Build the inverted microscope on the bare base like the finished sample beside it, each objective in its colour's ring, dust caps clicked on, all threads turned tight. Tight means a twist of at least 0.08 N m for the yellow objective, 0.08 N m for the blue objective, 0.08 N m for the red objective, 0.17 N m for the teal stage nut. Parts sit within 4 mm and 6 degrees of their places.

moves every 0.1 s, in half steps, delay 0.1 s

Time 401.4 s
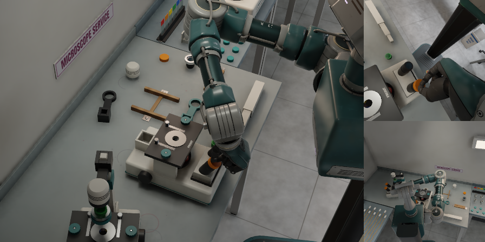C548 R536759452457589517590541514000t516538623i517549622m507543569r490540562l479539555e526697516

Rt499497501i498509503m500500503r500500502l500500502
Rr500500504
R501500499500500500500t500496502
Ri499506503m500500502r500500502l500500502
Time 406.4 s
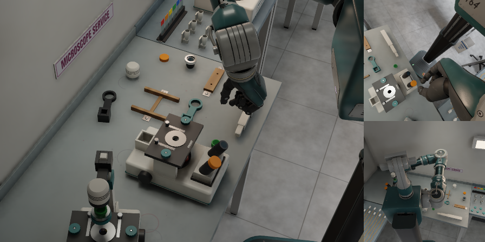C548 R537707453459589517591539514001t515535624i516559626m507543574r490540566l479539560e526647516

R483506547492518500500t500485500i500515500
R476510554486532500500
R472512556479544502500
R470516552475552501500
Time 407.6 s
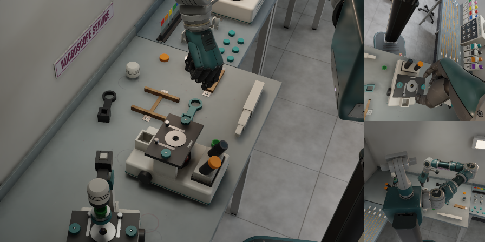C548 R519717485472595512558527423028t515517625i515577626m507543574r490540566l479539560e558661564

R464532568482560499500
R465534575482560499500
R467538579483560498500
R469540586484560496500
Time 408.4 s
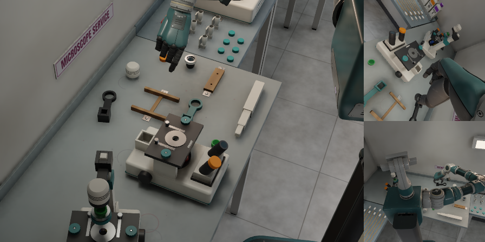C548 R506734519483598507479503402028t515517625i515577626m507543574r490540566l479539560e586667576

R484548598491554497500
R487550598491552497500
R490552601491550495500e521500504
R492552599493550496500e510502501
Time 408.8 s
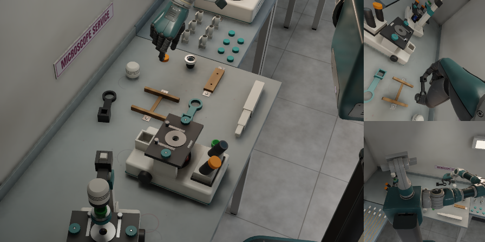C548 R503744540488599505444497417028t515517625i515577626m507543574r490540566l479539560e594668578

R493552598493550496500e506506500
R497556596494550495500e501514499
R497558596497550494500e494516497
R499560595497552494500e487518496
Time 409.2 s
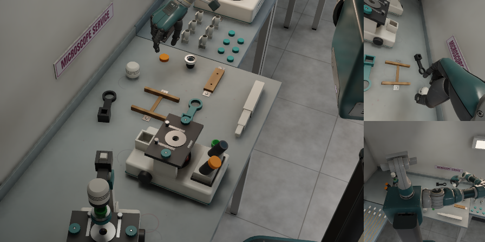C548 R502755561493600502418496442028t515517625i515577626m507543574r490540566l479539560e595670578

R501564592497552494500e480518495
R504570586497546494500e476528491
R502572579498540496500
R503570561498530496500
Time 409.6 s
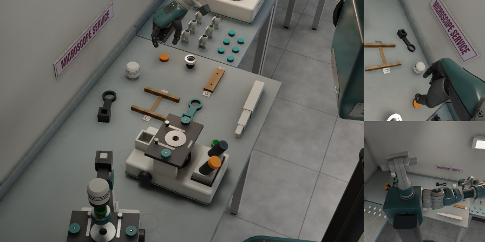C548 R502769580498600500403498474028t515517625i515577626m507543574r490540566l479539560e592674577

R503562541500520497500
R502546518500510500500
R503530506501504501500
R503514500
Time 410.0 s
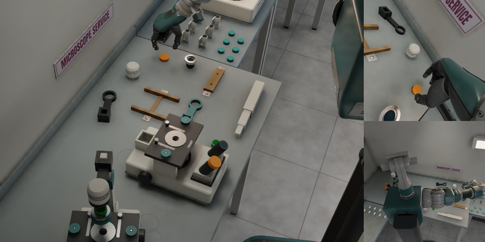C548 R503782590500600499400500490028t515517625i515577626m507543574r490540566l479539560e587682574

hold
hold
R501496496
R500498497
R497504503
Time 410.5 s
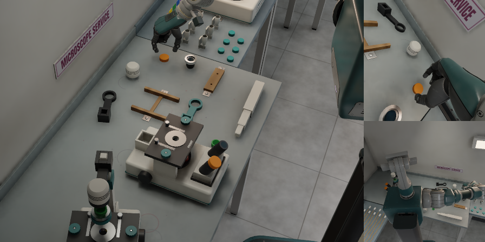C548 R503784591500600500400500490028t515517625i515577626m507543574r490540566l479539560e587684573

R496516507501500499500
R495530509
R495540506t500504500i500497500
R500538503501500501500t500505499e491552478
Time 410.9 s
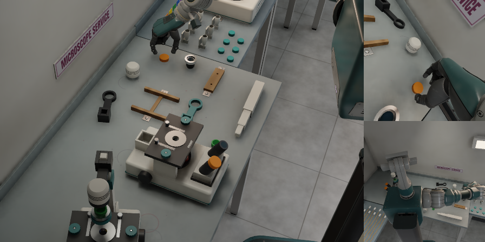C548 R501788593501600500400501490028t515517625i515577626m507543574r490540566l479539560e584688572

R503526500t500510499i500492499m500500499r500501499l500500499e497540483
R504510498t500501500i500498500m499500500r500501500l501500500e498522490
R501500496t500506499i500493499m500500499r500500499l500500499
Rt500497500i500501500m500500501r500500501l500500501
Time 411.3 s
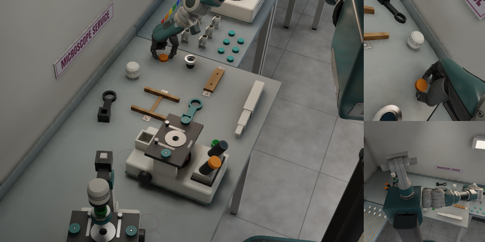C548 R501794593500600500400500490019t515524624i515571625m506543573r490540565l479539559e583695569

Rt500501500i500499500
Rt500504499i500496499r499500500l501500500
Rt501511498i501488498m500500497r500500497l501500497
Rt501516496i502484496
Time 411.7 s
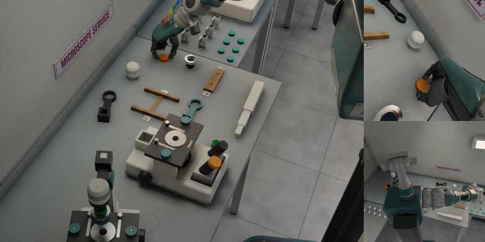C548 R502794593500600500400500490016t515525624i515569625m506543574r490540566l479539559e583695569

Rm500500497r500500497l501500497
Rt501516496i502485496m500500497r500500497l501500497
Rm500500497r500500497
Rm500500497r500500497l500500498
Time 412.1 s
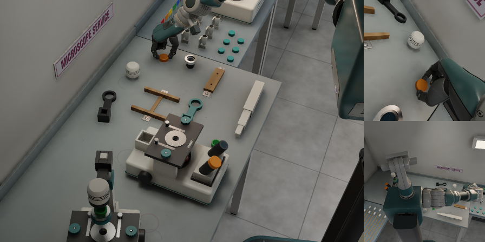C548 R502794593500600500400500490015t515526624i516568625m507543569r490540561l480539555e583695569

Rm500500497r500500497l500500498
hold
Rm500500497r500501498l500501498
hold
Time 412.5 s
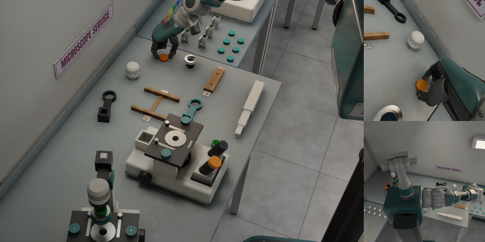C548 R502794593500600501400500490015t515526624i516568625m507543566r491540558l479539553e583695569

R501494496
Rt502516496m500501498r499501499l500501499
hold
hold
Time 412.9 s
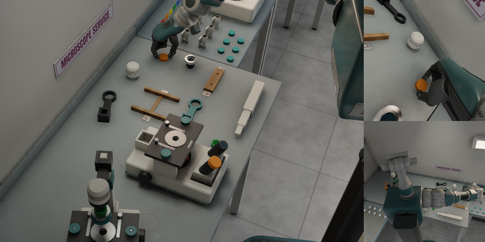C548 R501793593500600501400500491015t515526624i516568625m507544563r490541557l479541551e584694569

R501490499m500501500r500502499l500501500
R503478497
R505456491500496500500
R511440483501490501500
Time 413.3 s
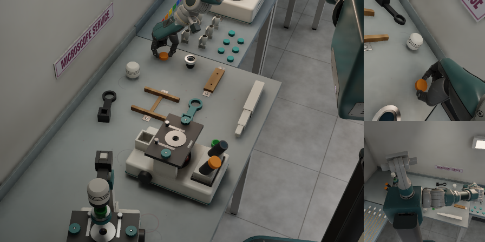C548 R502791593500600500400500490015t515526624i516568625m507545563r490543556l478542551e584693570

R522426465502474504500
R532422445503458506500
R540424425506446508500
R545430411506442508500
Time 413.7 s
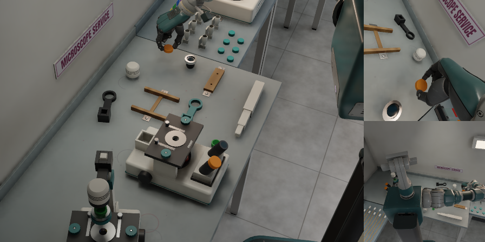C548 R506777585497600502405498470015t515526624i516568625m507545563r490543556l478542551e593683575

R548438402507442507500
R548442400506446505500
R545444397506448505500
R545446397506452505500
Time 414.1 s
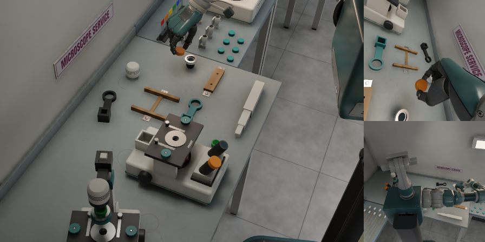C548 R514764566491599505424496436015t515526624i516568625m507545563r490543556l478542551e603673578

R545448397507454504500
R545448394507456504500
R542450394509458503500
R544452393509458503500
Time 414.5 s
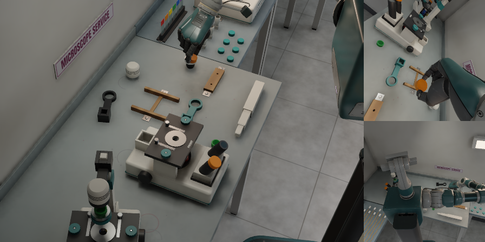C548 R523754546485599507448498415015t515526624i516568625m507545563r490543556l478542551e609666579

R542454394509458503500
R542456394509458503500
R541458393510458501500
R542460391511458502500
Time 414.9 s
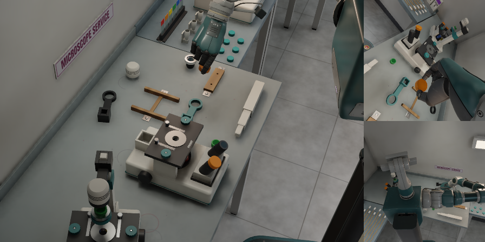C548 R530745524481598509475504403015t515526624i516568625m507545563r490543556l478542551e610665579

R541462390511458502500e458520498
R541466390511456502500e443532493
R536470391514452502500e423544488
R538478393516452501500e405550479
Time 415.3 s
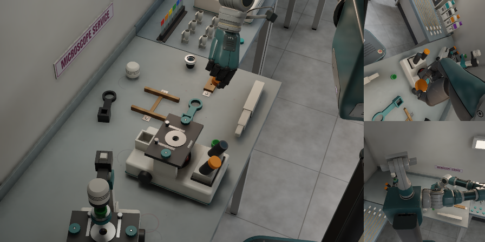C548 R538737502476596511505513401015t515526624i516568625m507545563r490543556l478542551e601670579

R532484401517452502500e393550468
R527492410517454502500
R524502419516454501500t503515496
R520510426517454500500
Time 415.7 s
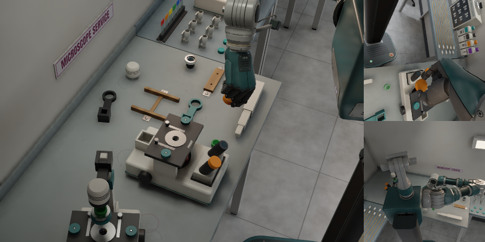C548 R543735483471595514537525410015t515526624i516568625m507545563r490543556l478542551e579681572

R518522434518452501500
R512532440521450501500
R508546450524446501500
R503556459525444499500
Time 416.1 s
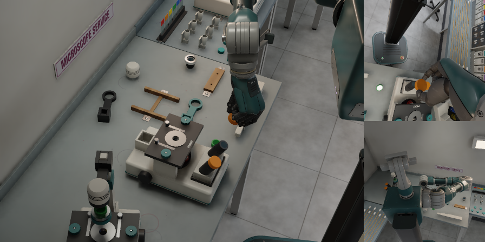C548 R546740470466593516565536433015t516526624i515568625m507545563r490543556l478542551e558690558

R495566473521452498500
R491568486517466500500
R491556497508480500500
R494536500
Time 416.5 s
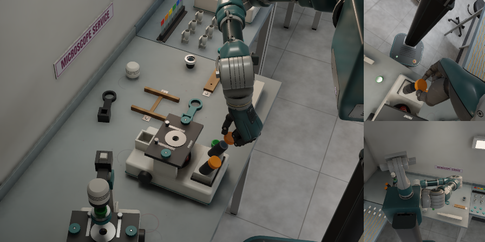C548 R544753465461590518581543461015t516526624i515568625m507545563r490543556l478542551e547696544

R496516502500498500500
hold
hold
hold
hold
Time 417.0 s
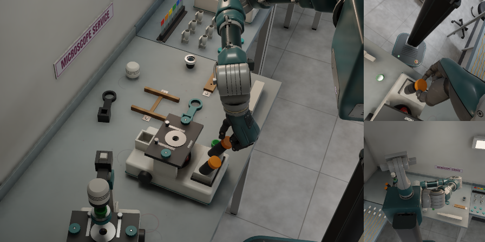C548 R543756466461590518582543463015t516526624i515568625m507545563r490543556l478542551e548697543

Rt500516496
R503500497
hold
hold
R500502500501500501500
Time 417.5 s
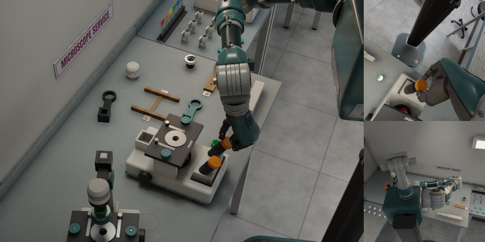C548 R543756466461590518582543462015t515526624i515568625m507545563r490543556l478542551e548697543

R500506503502498504500
R500508506
R500508503
R499508501
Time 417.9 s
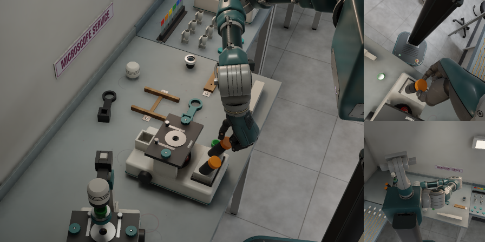C548 R543757467459589518582545463015t515526624i515568625m507545563r490543556l478542551e548697543

R497510500
R499508499
R499506499
R499506499
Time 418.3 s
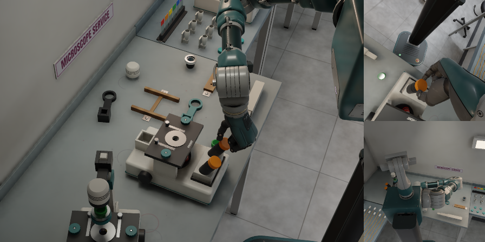C548 R542759467459589518582545463015t515526624i515568625m507545563r490543556l478542551e549698544

R500506500
R500506500
R499506499
R499506499
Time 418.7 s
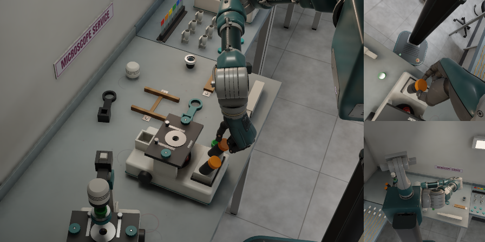C548 R542761468459589518582545463015t515526624i515568625m507545563r490543556l478542551e549698544

R499506499
R499506499
R501500499
R503498497
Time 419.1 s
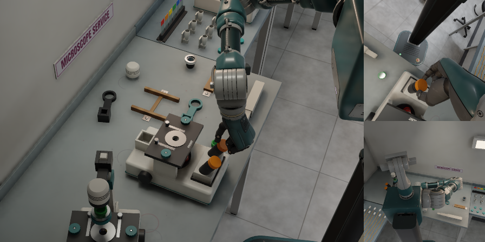C548 R541762468459589518582545463015t515526624i515568625m507545563r490543556l478542551e549698544

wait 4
Rt502513497i502487497
Rt501506499i501495499
Rt500499500i500501500
hold
Rt500499500i500501500
Rt500498500i500502500
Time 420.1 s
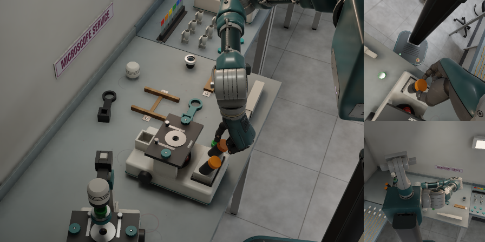C548 R541761468459589518582545463018t515524624i516569625m507545563r490543556l478542551e549698544

Rt500498500i500502500
hold
Rt500498500m500499504r500498503l501498502
R503496497t500498500i499501500m500499506r500497504l500499503
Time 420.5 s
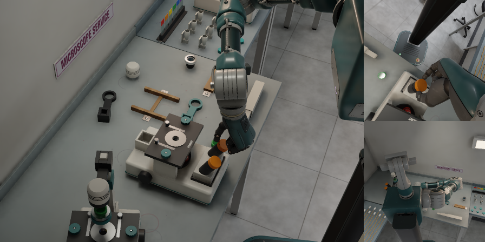C548 R541761468459589518582545463021t515523624i516571625m507545563r490543556l478542551e549698544

R507490496m500500506r500500505l500498505
R510486495m500500506r500499504l500499504
R513486495i500501500m500499505r500500502
R508490497r500500502l501500502
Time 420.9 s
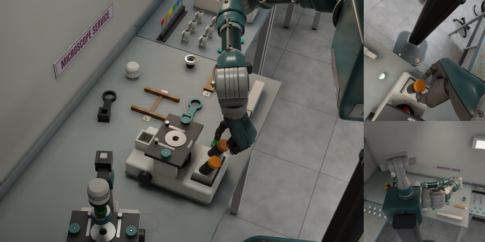C548 R542760467459589518582545463022t515521624i515572625m507544570r490541562l478539556e549698544

Rr500500502
Rm500500501r500500502l500500502
Rt500501500i500499500r500499503l500500502
Rt500507500i500493500
